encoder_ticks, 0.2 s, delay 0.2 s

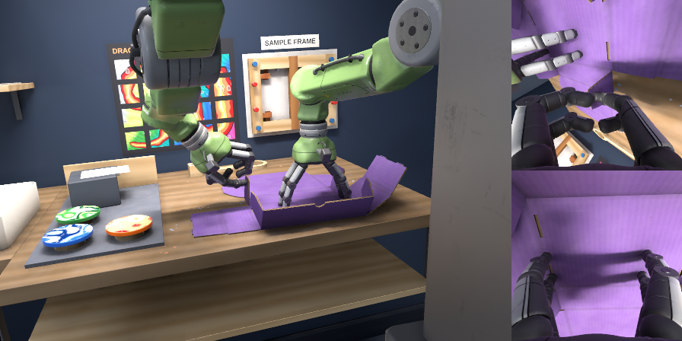R joints -17 29 19 32 29 -96 -44, 585 -40 15, 1 0 -100, -1 100 0, 126, tips 19 -74 147, 18 73 147, -18 73 147, -18 -74 146. L joints 8 23 27 29 68 -85 -90, 644 114 61, 25 -62 -74, 18 78 -60, 0, tips 0 1 147, 18 -11 108, -18 -11 108, -18 11 108. Torso joints 817. Base. Camera -223 229 320, 95 -16 -26, -18 -98 -6
1852,2377,2268,2416,2377,957,1543,126,19,-74,147,18,73,147,-18,73,147,-18,-74,146,2140,2307,2350,2373,2821,1076,1018,0,0,1,147,18,-11,108,-18,-11,108,-18,11,108,817,0,0,2048

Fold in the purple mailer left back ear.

1852,2380,2246,2408,2364,984,1531,117,18,-69,149,18,60,151,-18,74,147,-18,-73,147,2052,2327,2309,2368,2704,1202,1053,0,0,-1,146,18,-11,108,-18,-11,109,-18,11,108,816,0,0,2048
